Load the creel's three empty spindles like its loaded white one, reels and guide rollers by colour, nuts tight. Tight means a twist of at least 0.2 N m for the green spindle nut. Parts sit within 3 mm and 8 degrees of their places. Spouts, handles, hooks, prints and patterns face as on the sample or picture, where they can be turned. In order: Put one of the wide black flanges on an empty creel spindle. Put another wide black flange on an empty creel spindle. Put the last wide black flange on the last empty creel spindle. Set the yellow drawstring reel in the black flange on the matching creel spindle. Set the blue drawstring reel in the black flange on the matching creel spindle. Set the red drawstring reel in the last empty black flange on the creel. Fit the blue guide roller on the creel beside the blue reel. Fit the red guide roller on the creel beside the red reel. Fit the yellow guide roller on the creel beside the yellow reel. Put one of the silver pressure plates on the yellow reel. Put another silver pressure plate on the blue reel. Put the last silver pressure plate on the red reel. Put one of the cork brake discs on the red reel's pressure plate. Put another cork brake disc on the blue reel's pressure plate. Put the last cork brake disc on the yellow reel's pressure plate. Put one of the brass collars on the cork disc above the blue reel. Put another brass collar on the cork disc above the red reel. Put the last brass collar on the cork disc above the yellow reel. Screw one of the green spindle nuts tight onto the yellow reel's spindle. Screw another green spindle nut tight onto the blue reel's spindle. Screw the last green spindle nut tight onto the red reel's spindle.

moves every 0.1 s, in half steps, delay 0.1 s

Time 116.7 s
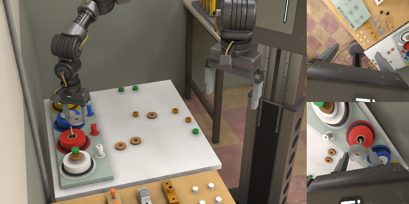C532 R424729579501600500404501527057e453631623 L546643479500600500419500559110e605565503

R488506492
hold
hold
hold
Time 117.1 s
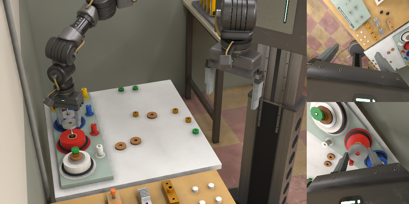C532 R422730577500600500404500527057e454631621 L546643480500600500419500559110e605565503

hold
R499512502
R501524503
R502530501
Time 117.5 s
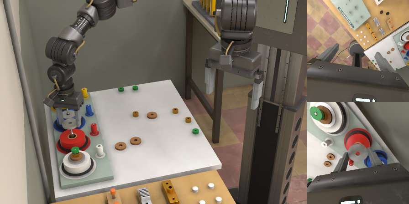C532 R422731577500600500404500527057e454632621 L546643479500600500419500559110e605565503

R500530500
R500538500
R500540500
R500532500
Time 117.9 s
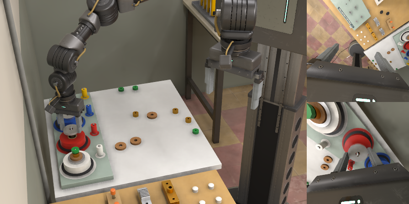C532 R422738577500600500404500527057e456637618 L546643480500600500419500559110e605565503

R500520500
hold
hold
hold
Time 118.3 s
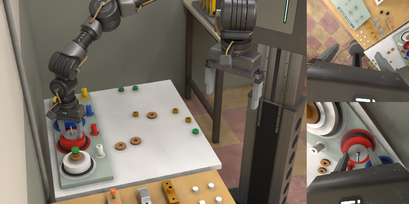C532 R422743577500600500404500527057e457641616 L546643479500600500419500559110e605565503

hold
R500500500500500500510
hold
hold
hold
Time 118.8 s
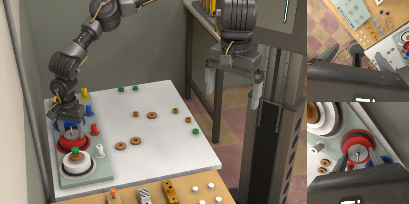C532 R422743577500600500404500527067e457641616 L546643479500600500419500559110e605566503

hold
hold
R500480500
R500458500
R500430500
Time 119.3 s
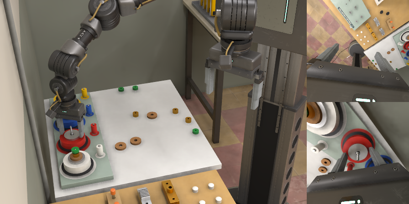C532 R422739577500600500404500527067e456638618 L546643479500600500419500559110e605565503

R506414501500500500491
R529424501
R557450502e485458539
R578492501e491486531
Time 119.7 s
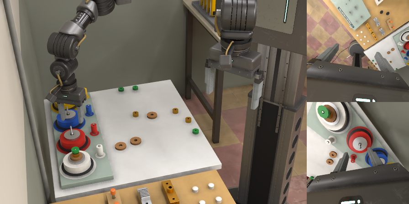C532 R426725577500600500404500527058e453629624 L546643480500600500419500559110e605566503

R589528501
R594548501
R592552500
R589558501500500500500
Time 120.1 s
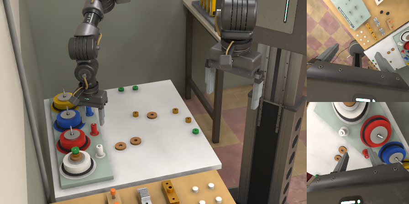C532 R445730577500600500404500527058e452630630 L546643479500600500419500559110e605565503

R585560501
R574562500
R558560500
R536550500
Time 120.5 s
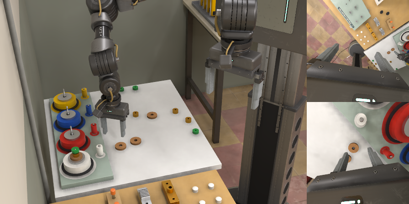C532 R462744577500600500404500527058e454639628 L546643479500600500419500559110e605565503

R516534499
R504516500
hold
hold
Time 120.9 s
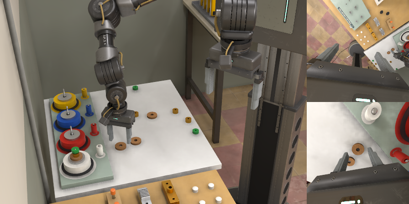C532 R466750577500600500404500528058e456644626 L546643479500600500419500559110e605565503

hold
R500500500
hold
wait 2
R500516500
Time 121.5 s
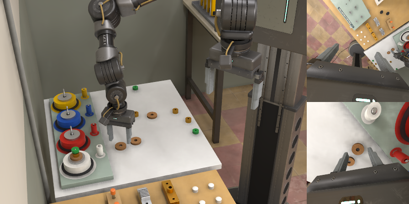C532 R466750577500600500404500527058e456644626 L546643479500600500419500559110e605565503

R500530500
R502532501
R500524500
R500514500
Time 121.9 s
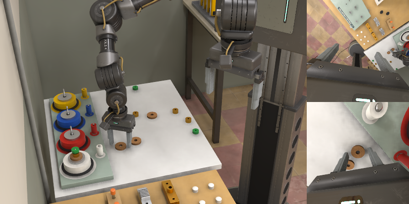C532 R466756577500600500404500527058e457648625 L546643479500600500419500559110e605565503

hold
hold
R502500501500500500476
R500500500
hold
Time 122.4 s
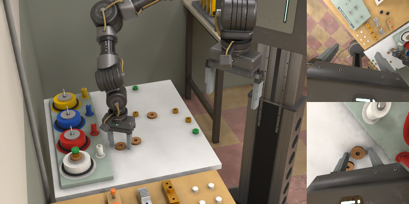C532 R466757578500600500404500528047e457648624 L546643479500600500419500559110e605565503

hold
hold
hold
R502480501500500500494
R500458500
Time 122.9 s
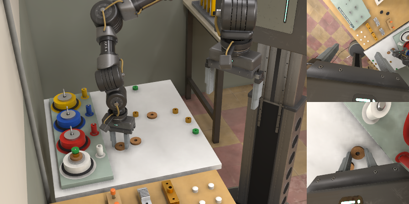C532 R466757577500600500404500528038e457648624 L546643479500600500419500559110e605565503

R494432499
R486418502e480442512
R460422500e482442513
R430436500
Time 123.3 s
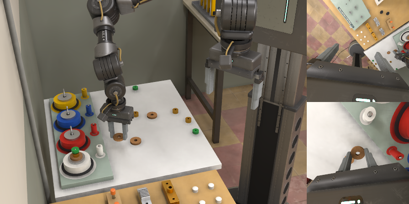C532 R464744577500600499404500527038e454640627 L546643479500600500419500559110e605565503

R412452500
R403466500
R400476498
R400478498
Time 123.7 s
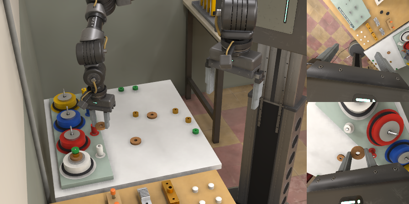C532 R444732578500600500404500527038e452631629 L546643480500600500419500559110e605565503

R409482498
R420490499
R442500500
R467506499
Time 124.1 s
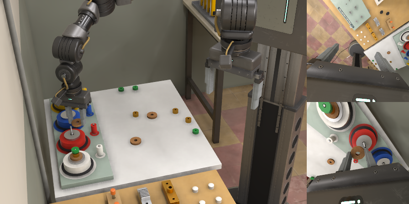C532 R425729577500600500404500527038e453631623 L546643479500600500419500559110e605565503

R487504500
hold
R499500502
hold
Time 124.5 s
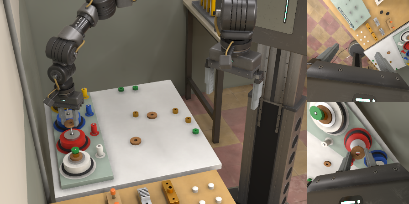C532 R422730577500600500404500527038e454631621 L546643479500600500419500559110e605565503

hold
hold
R502512501
R502524501
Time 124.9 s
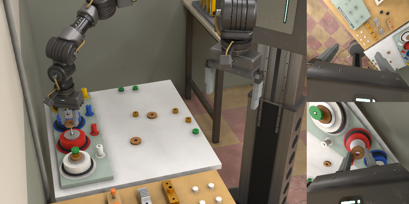C532 R422731578500600500404500527038e454632621 L546643479500600500419500559110e605566503

R500536500
R501542498
R501540498
R500530500
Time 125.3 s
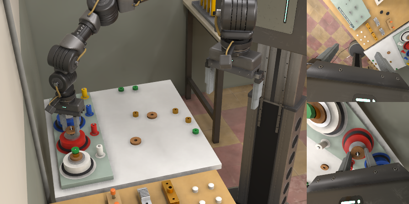C532 R422739577500600500404500527038e456638618 L546643479500600500419500559110e605566503

R500516500
hold
hold
hold
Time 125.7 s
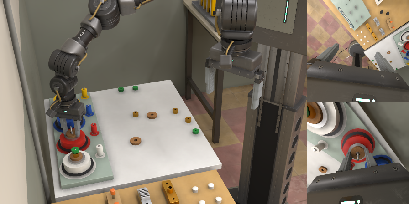C532 R422741577500600500404500527038e457639617 L546643480500600500419500559110e605565503

hold
hold
R500502500500500500513
hold
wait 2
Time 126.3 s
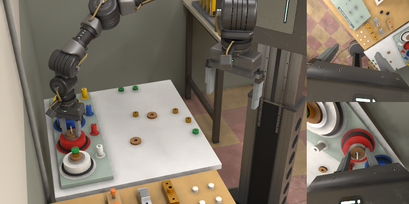C532 R422741577500600500404500527051e457639617 L546643479500600500419500559110e605566503

hold
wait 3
R500482500500500500507
R500460500
R500432500
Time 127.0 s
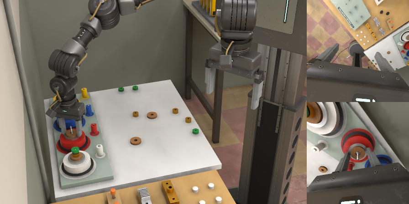C532 R422739577500600500404500527058e455636619 L546643479500600500419500559110e605566503

R508418502
R538434506
R569466510
R585502514
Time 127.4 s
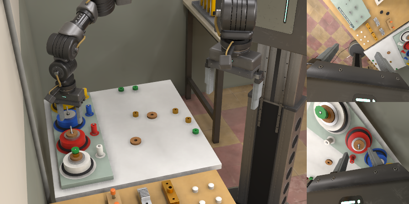C532 R427725578500600500404500527058e452627628 L546643479500600500419500559110e605566503

R592528513
R595542512
R591546511e502522510
R590546512
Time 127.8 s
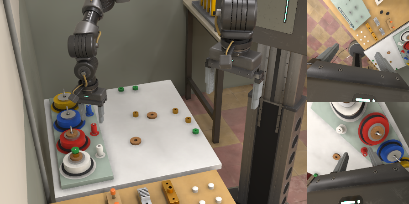C532 R444729580500600500404500527058e451631633 L546643480500600500419500559110e605566503

R592546513
R590546512
R588546513
R580546511
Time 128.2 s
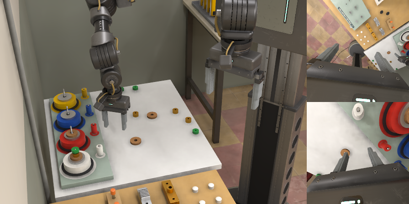C532 R464739583500600500404500528058e452637633 L546643479500600500419500559110e605566503

R567544509
R545534505
R525522504
R510512503
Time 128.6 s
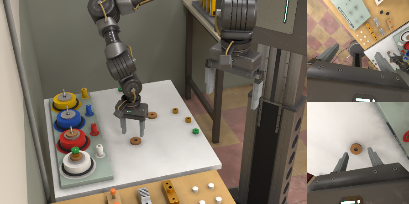C532 R478749585500600500404500528058e455645630 L546643479500600500419500559110e605566503

hold
hold
hold
hold
R501514498
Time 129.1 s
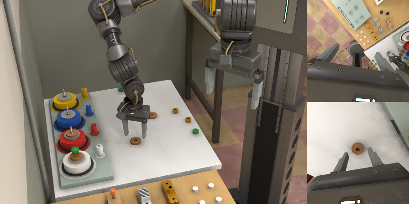C532 R479750585500600500404500528058e455646630 L546643479500600500419500559110e605566503

R500530500
R499532502
R498524499
R500514500
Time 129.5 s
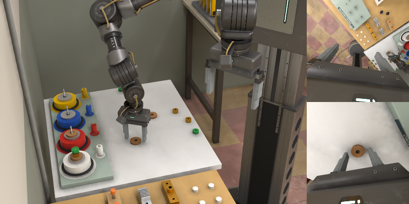C532 R479755585500600500404500527058e456649629 L546643479500600500419500559110e605566503

hold
hold
R500498500500500500475
hold
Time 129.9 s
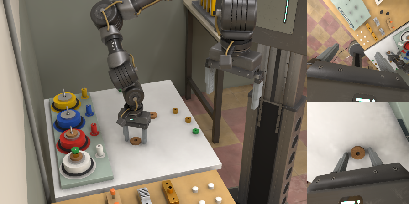C532 R479757585500600500404500528058e457650629 L546643479500600500419500559110e605566503

hold
R500500500
hold
hold
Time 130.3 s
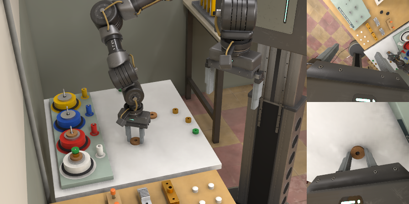C532 R479757585500600500404500528038e457650629 L546643479500600500419500559110e605566503

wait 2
R497482501
R492462503
R475444510
R455434518
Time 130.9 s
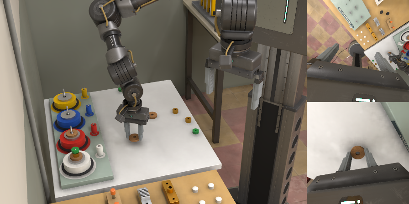C532 R477749586500600500404500528038e455645632 L546643479500600500419500559110e605566503

R435440525e480446544
R421452532e483450552
R410464535e488462550
R409472534
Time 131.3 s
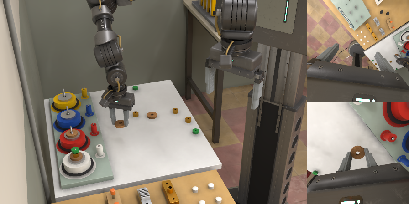C532 R460738592500600500404500527038e451635642 L546643480500600500419500559110e605565503

R409476532
R409478534
R407476533
R409478534
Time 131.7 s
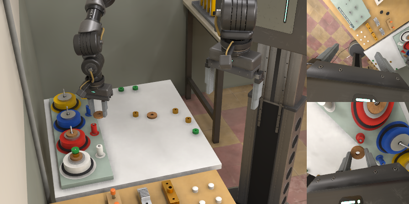C532 R440733600501600500404501527038e450631650 L546643479500600500419500559110e605565503

R408478536
R409480534
R417484532
R427490528
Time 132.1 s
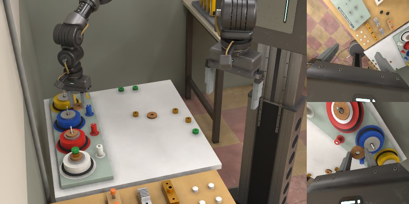C532 R421729607501600500404501527038e450628651 L546643480500600500419500559110e605565503

R448498518
R470506510
R487506503
hold
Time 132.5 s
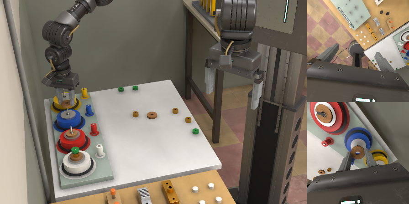C532 R413730610500600500404500527038e450629648 L546643479500600500419500559110e605565503

hold
hold
hold
R501512503
R501524503
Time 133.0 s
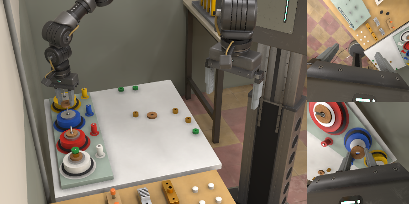C532 R413731610500600500404500527038e450630648 L546643480500600500419500559110e605565503

R500536500
R501544498
R501540498
R500530500
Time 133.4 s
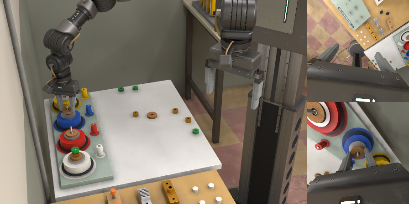C532 R413739610500600500404500527038e451635644 L546643479500600500419500559110e605565503

R500516500
hold
hold
hold
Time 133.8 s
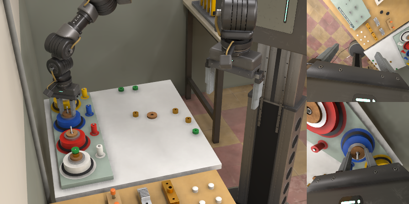C532 R413741610500600500404500527038e451636643 L546643479500600500419500559110e605565503

R500500500500500500513
hold
hold
hold
hold
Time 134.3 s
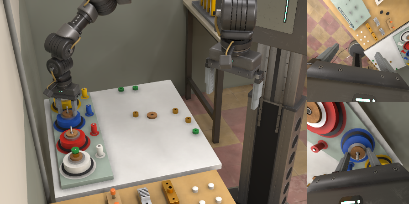C532 R413741610500600500404500527051e451636644 L546643479500600500419500559110e605565503

hold
R502482501500500500507
R502460501
R500432500
R506416501e494442533
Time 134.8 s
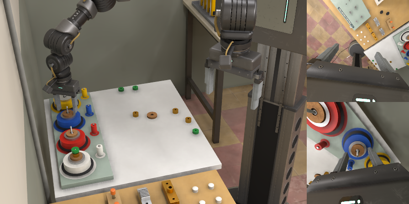C532 R413733610500600500404500527058e450631647 L546643479500600500419500559110e605565503

R537430507
R571458516
R589492519
R596516522
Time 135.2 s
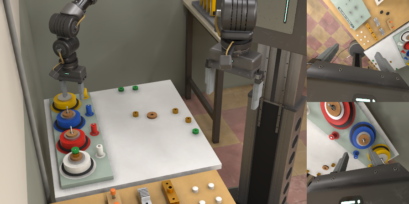C532 R426723613499600500404499527058e450624660 L546643479500600500419500559110e605566503

R597530520
R596534519
R596534519
R596534519
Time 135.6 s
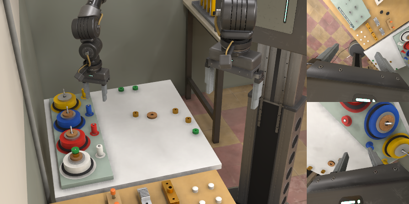C532 R446730617500600500404500528058e452627668 L546643479500600500419500559110e605565503

R597534520
R596534522
R595534521e502518496
R596534519
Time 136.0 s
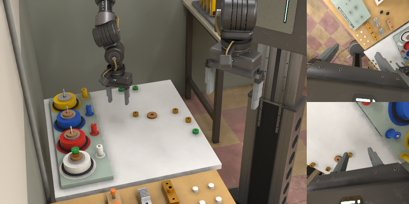C532 R467738622500600500404500528058e453631669 L546643480500600500419500559110e605565503

R596534519
R594536519
R584536516
R572534517
